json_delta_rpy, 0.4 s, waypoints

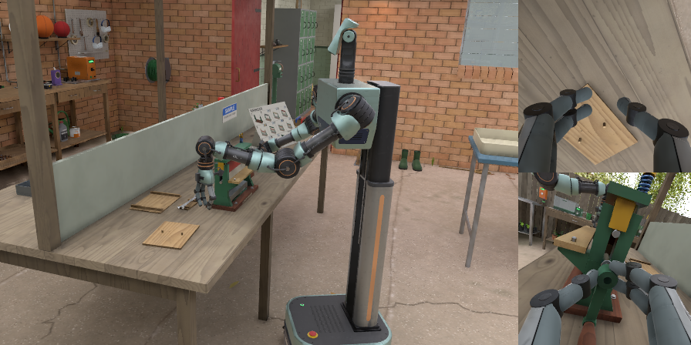R 400 -392 125, 45 89 -2, 84 -42 35, 10, tips 0 -13 144, 12 13 145, -12 14 145. L 623 150 110, 0 0 -100, -51 86 1, 30, tips 0 24 145, 12 -23 147, -12 -23 146. Base. Camera 633 1879 800, -12 -94 -31, -99 12 3

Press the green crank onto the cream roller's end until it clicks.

{"right": {"position": {"x": 2.9, "y": 5.9, "z": 0.5}, "rotation": {"roll": -0.1, "pitch": 0.0, "yaw": -0.1}, "grip": 0.00, "thumb": {"thumb_x": 0.0, "thumb_y": 34.5, "thumb_z": -21.4}, "index": {"index_x": 0.0, "index_y": -31.5, "index_z": -18.6}, "middle": {"middle_x": 0.0, "middle_y": -33.3, "middle_z": -20.4}}, "left": {"position": {"x": -0.2, "y": 0.0, "z": 0.1}, "rotation": {"roll": -0.1, "pitch": 0.0, "yaw": 0.0}, "thumb": {"thumb_x": 0.0, "thumb_y": 0.2, "thumb_z": 0.0}, "index": {"index_x": 0.0, "index_y": -0.3, "index_z": 0.0}, "middle": {"middle_x": 0.0, "middle_y": -0.1, "middle_z": -0.1}}, "base": {"forward": 0.1, "left": 0.1, "turn_left": 0.0}}
